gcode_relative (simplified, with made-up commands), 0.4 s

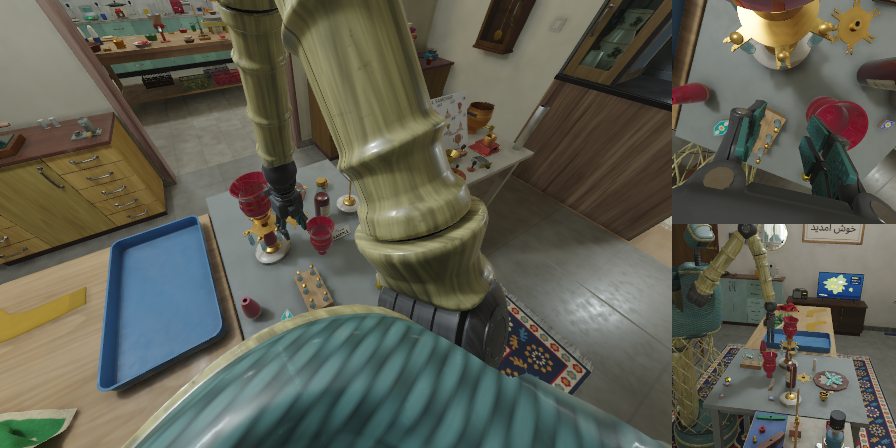R 531 -313 240, 0 -1 -100, -13 -99 1, 55. Base. Head -48 49. Camera 102 -57 816, 44 -48 -76, -74 -67 0

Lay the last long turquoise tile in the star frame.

G91 G1 X-43.4 Y70.9 Z-45.7 A0.2 B-0.1 C-11.7 S54.9
